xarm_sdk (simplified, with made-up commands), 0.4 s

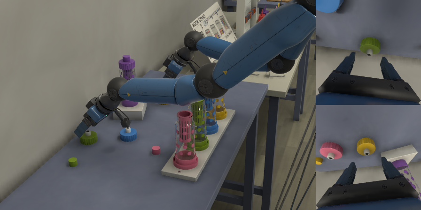R 661 -224 75, 56 8 -82, -14 99 0, 75. L 787 143 54, 66 -7 -75, 10 99 0, 75. Base. Camera 2 1284 793, 37 -82 -44, -92 -39 -4
right.set_servo_cartesian([660.9, -223.9, 74.8, 179.8, 34.4, -171.9])
right.set_gripper_position(675)
left.set_servo_cartesian([787.1, 142.8, 54.0, -179.9, 41.5, 174.3])
left.set_gripper_position(676)
base.move(0.0, 0.0, 0.0)

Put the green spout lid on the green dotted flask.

right.set_servo_cartesian([660.8, -223.8, 74.9, 179.7, 34.4, -171.9])
left.set_servo_cartesian([787.1, 142.6, 21.9, -179.9, 41.4, 174.3])
base.move(0.1, 0.1, 0.0)
